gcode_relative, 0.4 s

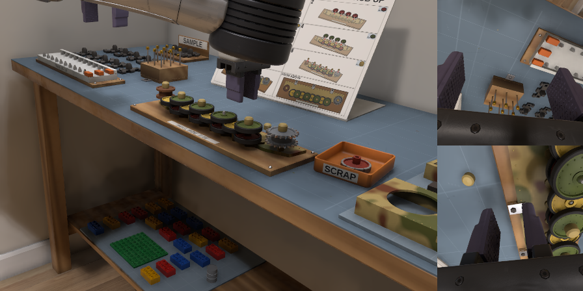R 457 -377 78, 0 1 -100, -98 20 0, 28. L 448 18 180, 0 0 -100, 0 100 0, 94. Base. Camera -296 -889 323, 74 56 -37, 61 -79 4

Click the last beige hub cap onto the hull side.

T1 G91 G1 X37.9 Y-31.7 Z-31.9
